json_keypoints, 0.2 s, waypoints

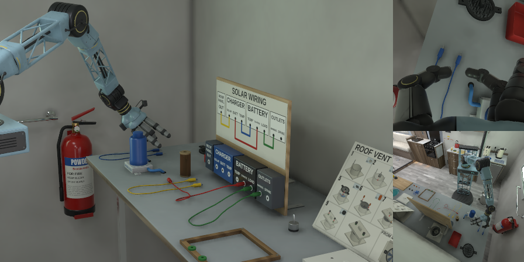R 911 361 74, 58 -15 -80, -5 -99 15, 28, tips 0 -26 157, 30 125 157, 0 25 160, -30 125 157. Camera -490 -1793 780, 59 77 -25, 79 -61 0
{"arm": {"points": [841.0, 378.4, 169.8, 911.9, 384.3, 70.3, 909.6, 337.2, 77.3], "thumb": [0.0, -26.3, 157.5], "index": [30.3, 124.9, 156.8], "middle": [0.0, 24.7, 160.1], "ring": [-30.3, 124.9, 156.5]}}

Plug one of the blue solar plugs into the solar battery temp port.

{"arm": {"points": [843.2, 377.6, 150.6, 913.1, 388.5, 50.8, 912.5, 341.4, 56.5], "thumb": [0.0, -26.4, 157.4], "index": [30.3, 124.3, 157.3], "middle": [0.0, 24.8, 160.1], "ring": [-30.3, 125.4, 156.6]}}
